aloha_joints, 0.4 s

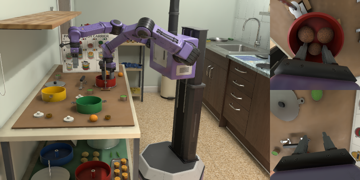R joints 114 30 58 63 86 100 10, 630 -247 112, 0 0 -100, -26 -97 0, 50. L joints 124 -9 53 83 -26 -70 -56, 451 -90 37, 0 0 -100, 60 -80 0, 50. Torso joints 657. Base. Camera 857 1475 536, -34 -88 -33, -94 35 2
[2.162, -0.153, 0.920, 1.451, -0.446, -1.228, -0.981, 0.53, 1.991, 0.519, 1.015, 1.100, 1.505, 1.752, 0.169, 0.53, 0.657, 0.000, 0.000, 0.000]

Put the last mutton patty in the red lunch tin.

[2.196, -0.139, 0.939, 1.449, -0.409, -1.272, -0.975, 0.53, 1.992, 0.520, 1.015, 1.102, 1.505, 1.751, 0.171, 0.53, 0.657, 0.000, 0.000, 0.000]
